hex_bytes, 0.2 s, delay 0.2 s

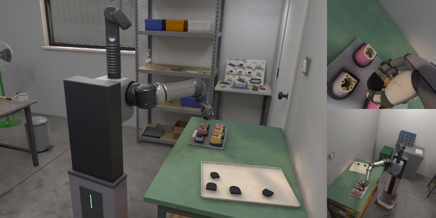R 283 587 1542, -4 100 1, 91 4 -42, 27, tips 13 19 104, 20 58 106, 5 58 105, -8 35 51. Base. Camera 1505, 1 33 94, 100 -2 0

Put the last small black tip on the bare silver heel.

8147FA8107FA7FC7E7D9F800800800800800800800800800800800800800800800
